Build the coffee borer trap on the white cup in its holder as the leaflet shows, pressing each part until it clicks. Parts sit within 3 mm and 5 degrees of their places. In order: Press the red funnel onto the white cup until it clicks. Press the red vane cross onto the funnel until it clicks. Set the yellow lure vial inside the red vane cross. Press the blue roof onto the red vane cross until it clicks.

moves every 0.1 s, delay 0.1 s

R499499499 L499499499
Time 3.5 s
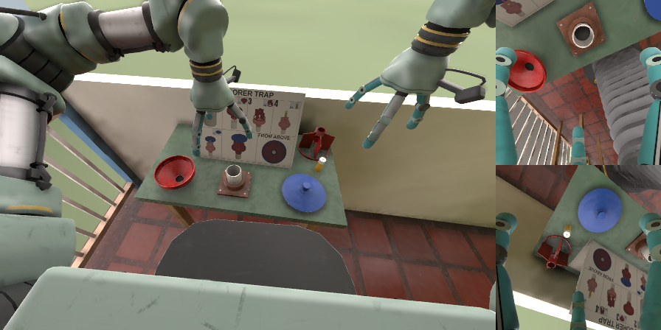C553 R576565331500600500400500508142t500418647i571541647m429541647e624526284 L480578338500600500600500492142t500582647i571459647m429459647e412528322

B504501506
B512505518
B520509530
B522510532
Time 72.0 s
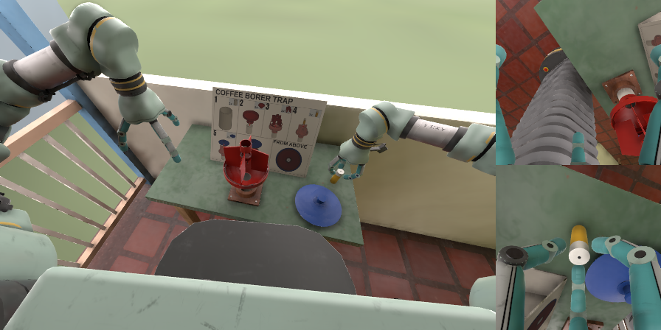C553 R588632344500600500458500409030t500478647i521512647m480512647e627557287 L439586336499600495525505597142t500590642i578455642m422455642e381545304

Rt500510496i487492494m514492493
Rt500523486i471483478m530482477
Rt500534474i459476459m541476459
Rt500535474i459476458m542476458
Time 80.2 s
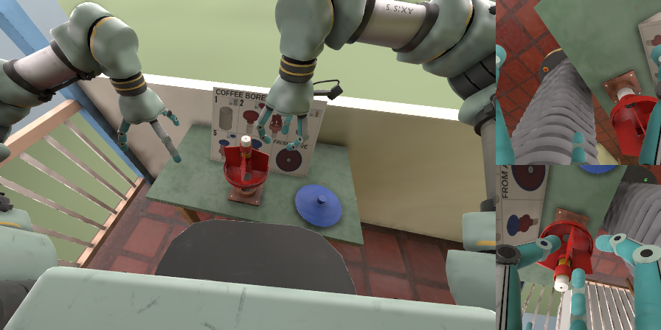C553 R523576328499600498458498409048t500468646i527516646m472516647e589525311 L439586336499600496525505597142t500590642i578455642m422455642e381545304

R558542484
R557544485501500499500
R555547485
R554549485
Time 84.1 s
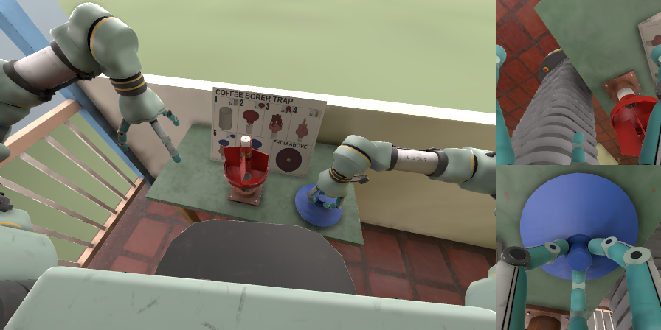C553 R564637317500600500458500409026t500479646i518510647m482511647e626564287 L439586336499600495525505597142t500590642i578455642m422455642e381545304

Rt500515493i480488488m520488488
Rt500528482i465480471m534480471
Rt500536473i459476458m541476458
Ri460477459
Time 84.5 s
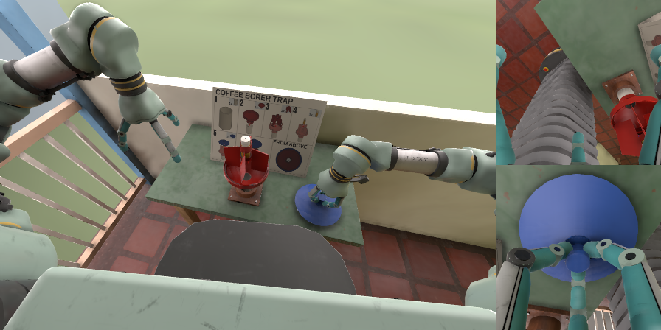C553 R564637317500600500458500409015t500484645i513508645m487508645e626564287 L439586336499600495525505597142t500590642i578455642m422455642e381545304

Rm540477460
Rt500534475
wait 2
R500489499
R500478499
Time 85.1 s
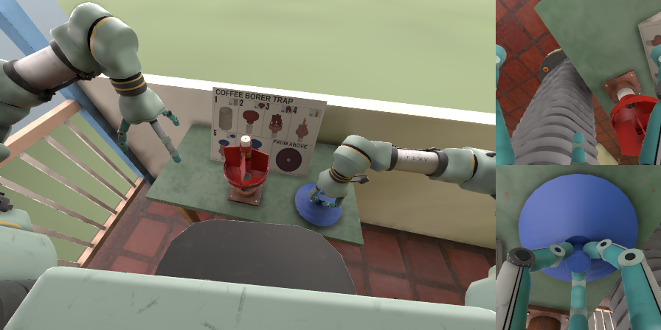C553 R564637317500600500458500409015t500485644i513508645m487508645e626564287 L439586336499600495525505597142t500590642i578455642m422455642e381545304

R500461499
R499448499
R497436500
R495428500
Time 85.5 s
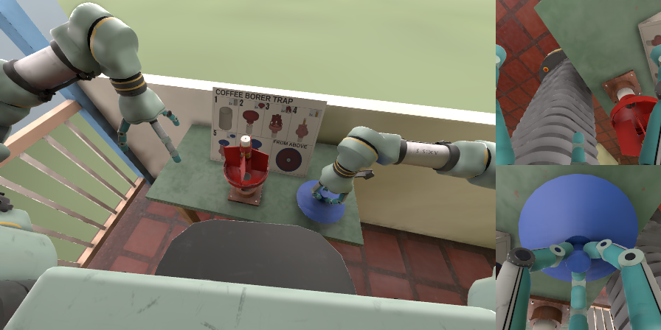C553 R564627317500600500458500409015t500485644i513508645m487508645e627556286 L439586336499600495525505597142t500590642i578455642m422455642e381545304

R490424501
R484424502
R476426504
R469428505
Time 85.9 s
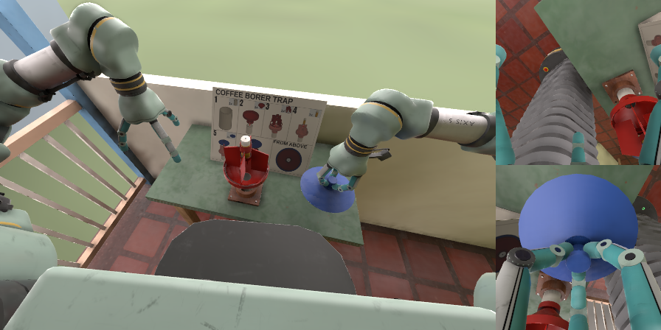C553 R562607318500600500458500409015t500485644i513508645m487508645e626547288 L439586336499600495525505597142t500590642i578455642m422455642e381545304

R461432507
R454437509
R448443510
R443448512
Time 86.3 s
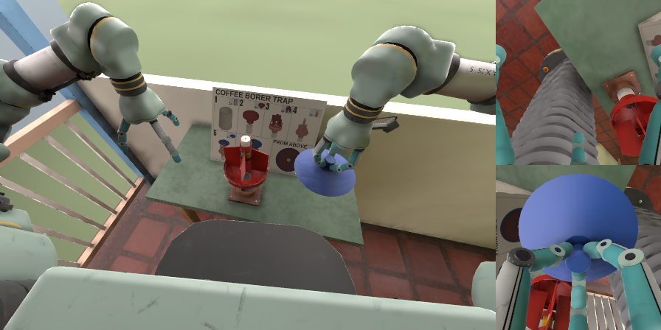C553 R552586320500600500458500409015t500485644i513508645m487508645e617535296 L439586336499600495525505597142t500590642i578455642m422455642e381545304

R439452513
R436456513
R434461514500500500500
R432467515
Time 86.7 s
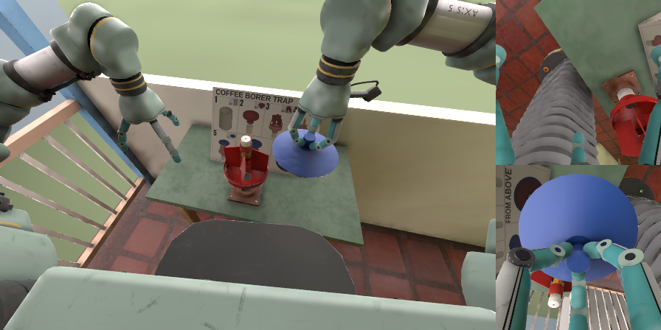C553 R534571325500600500458500409015t500485644i513508645m487508645e600524305 L439586336499600495525505597142t500590642i578455642m422455642e381545304

R432475516
R434482516
R441491515i461475460
R449497512
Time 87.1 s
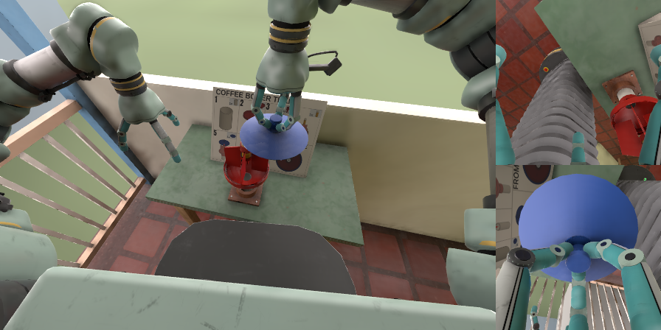C553 R513563330501600499458500409015t500485644i513508645m487508645e580516312 L439586336499600495525505597142t500590642i578455642m422455642e381545304

R464505509
R477510505m538476461
R489510502
hold
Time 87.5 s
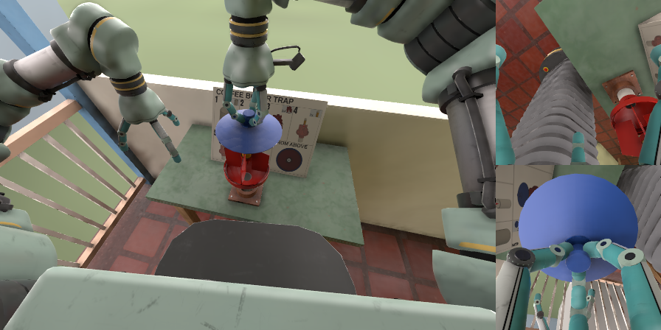C553 R500563334501600499458500409015t500485644i513507645m487508644e567516314 L439586336499600495525505597142t500590642i578455642m422455642e382545304

hold
R501500498
hold
hold
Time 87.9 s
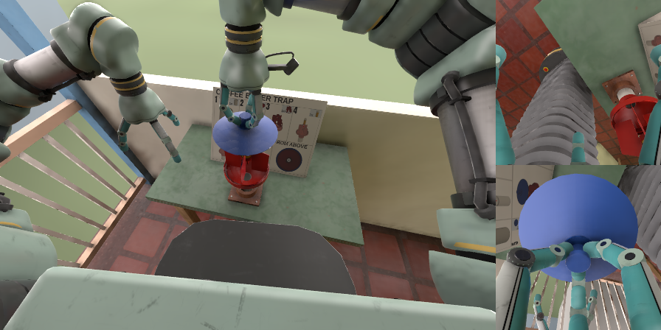C553 R499565334500600500458500409015t500485644i513507645m487508644e565517315 L439586336499600495525505597142t500590642i578455642m422455642e381545304

hold
hold
R502499498
R503499498
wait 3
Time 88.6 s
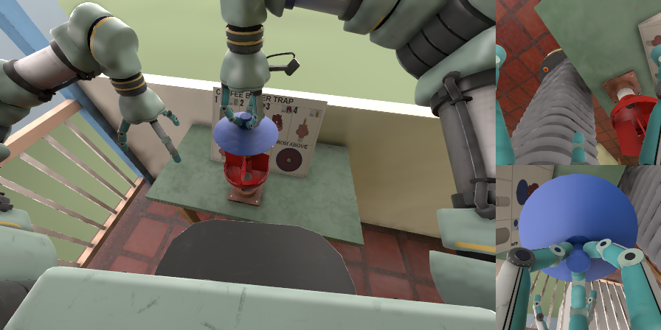C553 R499565334500600500458500409015t500485644i513507645m487508644e566517315 L439586336499600495525505597142t500590642i578455642m422455642e381545304

hold
R501501498
R501504498500500499500
R501509498
R501512498
R501514498
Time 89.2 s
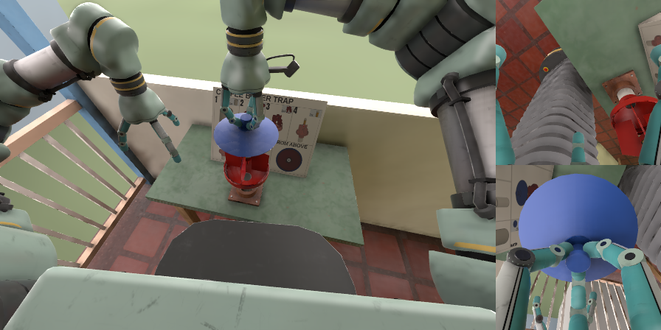C553 R499567334501600500458500409015t500485644i513507645m487508644e566518315 L439586336499600495525505597142t500590642i578455642m422455642e381545304

R501514498
R501514499
R501514499
R501513499
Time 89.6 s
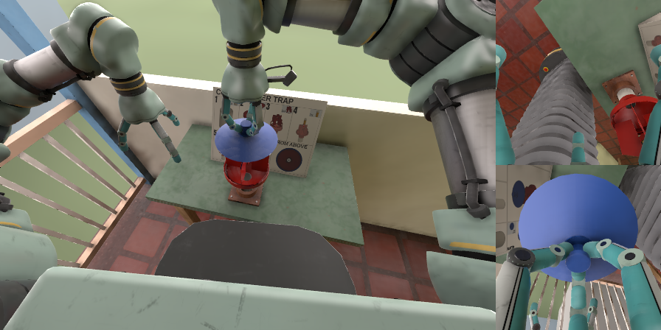C553 R499571334501600500458500409015t500485644i513507645m487508644e566521316 L439586336499600495525505597142t500590642i578455642m422455642e381545304

R501513499
R501513498t500534474m538475462
R501513498
R501513498
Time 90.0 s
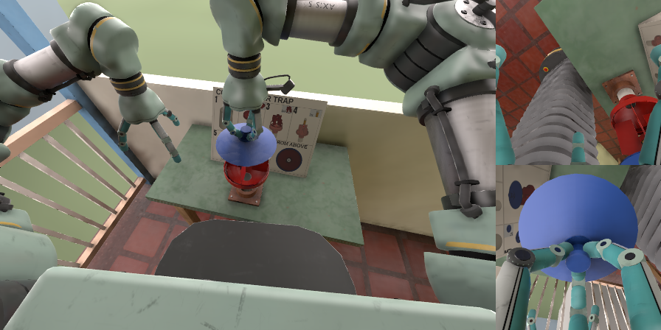C553 R499576334501600500458500409015t500485644i513507645m487508644e567524317 L439586336499600495525505597142t500590642i578455642m422455642e381545304

R501515499
R502516499t500534475i460477459m540477459
R502515500
hold
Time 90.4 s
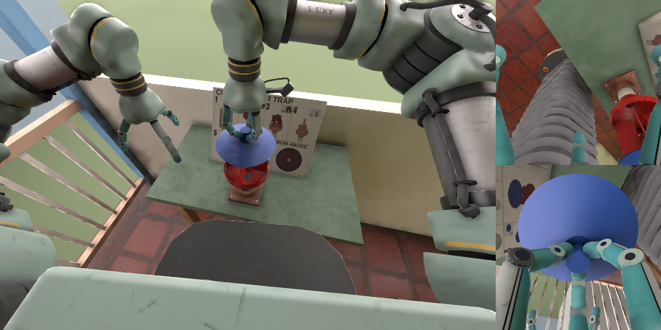C552 R499576334501600501458501409014t500485644i513508644m487508644e567525319 L439586337499600496525504597142t500590642i578455642m422455642e381546305

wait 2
R502508499
R502503499
R502498499
R501495498
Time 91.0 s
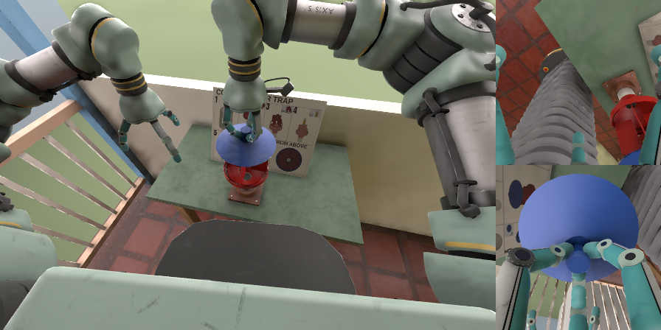C553 R499576335501600500458501409014t500485644i513508644m487508644e567524318 L439586337499600495525505597142t500590642i578455642m422455642e381546305

R501495498
R501495497
hold
hold
